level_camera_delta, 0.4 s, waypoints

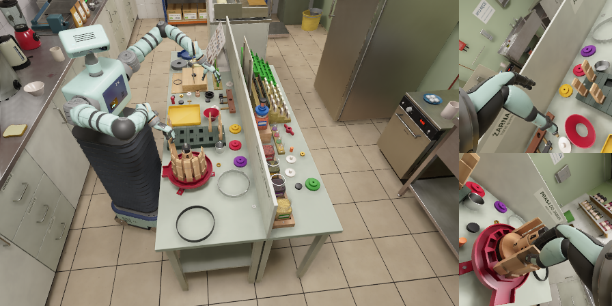R -308 990 990, 15 97 -20, 92 -21 -34, 6, tips 13 31 104, 18 49 105, 4 49 105. L -109 878 1390, 0 100 0, -97 0 24, 81, tips 13 10 103, 18 -89 104, 3 -90 105. Base. Camera 1221, 0 74 67, 100 0 0

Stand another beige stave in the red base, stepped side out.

R507508479516499505494t501513496i499492497m500496499 L500500499500500500500 B500500500
